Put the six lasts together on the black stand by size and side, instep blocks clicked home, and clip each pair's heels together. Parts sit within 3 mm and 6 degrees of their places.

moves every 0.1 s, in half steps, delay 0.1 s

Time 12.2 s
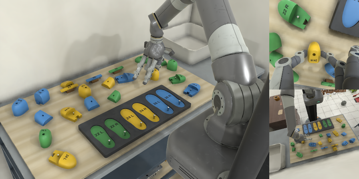C536 R528685540500600500439500421037t500468675i530617663m500529678r470620661e556557465

R500484500t500528490i500494504m500458481r500492506
R500460498i500495504r500492506
R499442475500502500500i500492505r500492505
R496440436500504500500i500492505r500492505
R492450403500508500500i500495503r500492505
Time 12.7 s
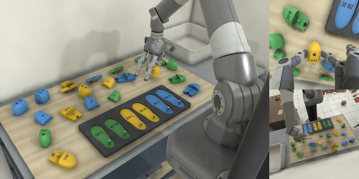C536 R528676536500600500438500421037t500469675i530608670m500529677r470609669e557552462

R491464384500508500500i500496502r500492505
R491478376498510500500i500496502r500492504
R492486372498510500500
R492492372498510500500i500496502
R492496372498510500500r500496501
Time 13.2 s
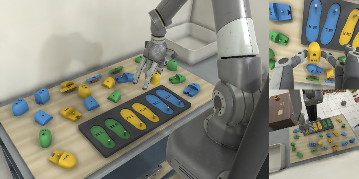C536 R526669503499600501432500427037t500469675i530601674m500529677r470598675e558532442

R492502372498510500500
R490506372498508500500i500497501
R490510380498508500500
R494512393498508500500
R496518416498506500500i500498501
